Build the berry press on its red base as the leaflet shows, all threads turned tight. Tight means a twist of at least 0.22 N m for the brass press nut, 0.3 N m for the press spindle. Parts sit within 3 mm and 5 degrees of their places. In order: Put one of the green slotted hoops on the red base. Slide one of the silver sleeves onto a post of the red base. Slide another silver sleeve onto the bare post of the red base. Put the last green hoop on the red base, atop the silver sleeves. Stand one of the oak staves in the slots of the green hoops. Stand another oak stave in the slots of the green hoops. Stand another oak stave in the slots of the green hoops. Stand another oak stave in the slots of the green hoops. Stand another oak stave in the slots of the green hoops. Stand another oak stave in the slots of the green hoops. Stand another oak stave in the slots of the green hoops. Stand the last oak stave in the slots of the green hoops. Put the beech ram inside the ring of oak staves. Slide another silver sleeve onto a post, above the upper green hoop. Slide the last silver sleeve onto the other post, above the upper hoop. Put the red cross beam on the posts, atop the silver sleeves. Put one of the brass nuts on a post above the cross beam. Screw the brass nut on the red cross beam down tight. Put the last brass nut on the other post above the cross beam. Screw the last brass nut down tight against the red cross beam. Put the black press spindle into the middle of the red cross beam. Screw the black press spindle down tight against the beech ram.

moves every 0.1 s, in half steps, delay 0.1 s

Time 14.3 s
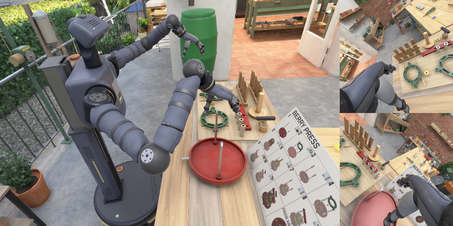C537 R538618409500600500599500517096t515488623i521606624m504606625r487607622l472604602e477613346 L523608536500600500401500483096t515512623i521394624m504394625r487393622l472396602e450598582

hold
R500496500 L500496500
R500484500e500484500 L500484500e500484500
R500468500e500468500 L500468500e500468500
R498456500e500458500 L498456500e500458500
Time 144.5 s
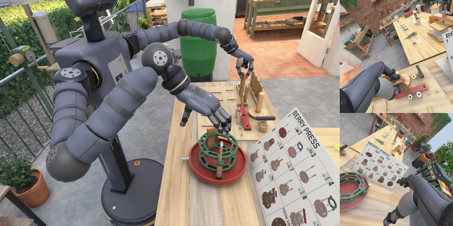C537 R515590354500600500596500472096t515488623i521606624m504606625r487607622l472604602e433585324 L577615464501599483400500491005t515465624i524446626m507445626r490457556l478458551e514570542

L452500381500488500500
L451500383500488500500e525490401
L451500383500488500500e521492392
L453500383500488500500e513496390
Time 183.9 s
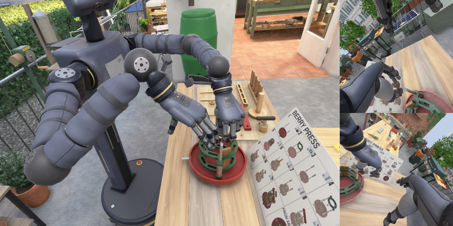C537 R501590342500600500592500461096t515488623i521606624m504606625r487607622l472604602e414585322 L530615365500600497482502598022t515472624i524435626m506434626r491460566l479461559e518572467

R498500500 B500500442
L498498500 B500500437
B500500431
R498498500 B500500427
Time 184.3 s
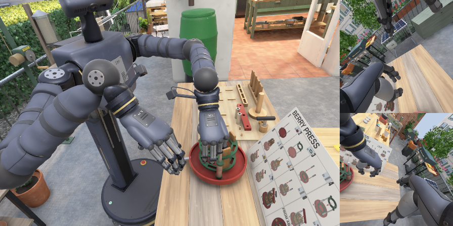C537 R478590327500600500584500445096t515488623i521606624m504606625r487607622l472604602e388585323 L510615344499600498500502600022t515472624i524435626m506434626r491460566l479461559e517572446

L498500500 B500500423
B500500421
B500500419
B500500417
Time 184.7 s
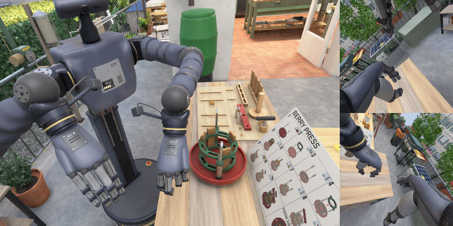C537 R445590313500600500569500427096t515488623i521606624m504606625r487607622l472604602e356585331 L480615323499600498523502597022t515472624i524435626m506434626r491460566l479461559e510572420

B500500416
R498500502 B500500416
B500500418
B500500419
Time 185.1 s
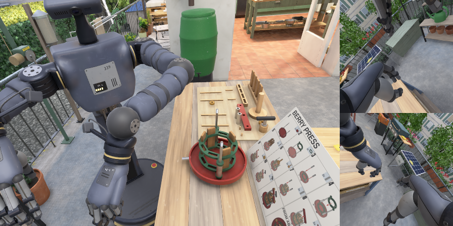C537 R407590308500600500548500412096t515488623i521606624m504606625r487607622l472604602e324585348 L443615308498600498547502588022t515472624i524435626m506434626r491460566l479461559e496572395

B500500422
B500500425
B500500429
R502498500 B500500434
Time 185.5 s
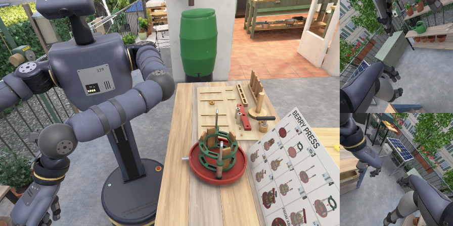C537 R371590312500600500527500404096t515488623i521606624m504606625r487607622l472604602e301585369 L407615304498600499566502575022t515472624i524435626m506434626r491460566l479461559e479572376

B500500439
B500500445
R504500501 B500500451
B500500458
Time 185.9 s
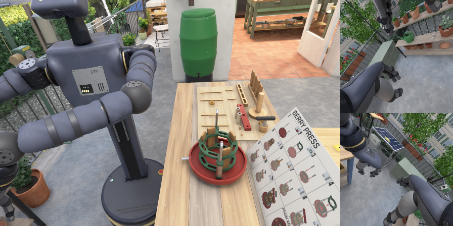C537 R345590321500600500509500400096t515488623i521606624m504606625r487607622l472604602e287585388 L378615306498600499578502562022t515472624i524435626m506434626r491460566l479461559e463572365

B500500465
L504500499 B500500473
B500500481
R504500499 B500500489
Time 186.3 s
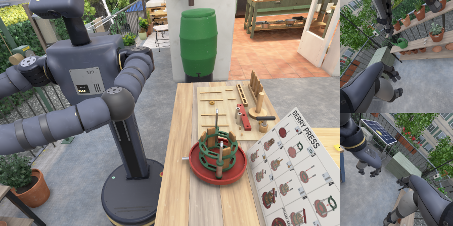C537 R332590327500600500499500400096t515488623i521606624m504606625r487607622l472604602e281585399 L364615310498600499584502554022t515472624i524435626m506434626r491460566l479461559e455572361

L504498499 B498500496
B488500500
B472500501
L500496510 B460500501
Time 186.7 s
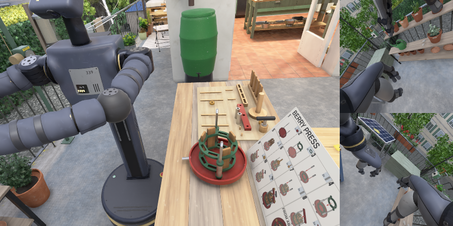C537 R331591330500600501498501400096t515488623i521606624m504606625r487607622l472604602e281585405 L362616312498600500585502553022t515472624i524435626m506434626r491460566l479461559e455572366

B457500501
B464500501
B479500500
B494500503
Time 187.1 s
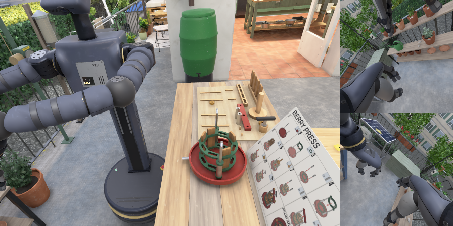C537 R331589351500600499498499400096t515488623i521606624m504606625r487607622l472604602e281585420 L363613333498600498585503553022t515472624i524435626m506434626r491460566l479461559e455572381

B501500510
B502500520
R503496505 L503496505 B501500530
B500500540
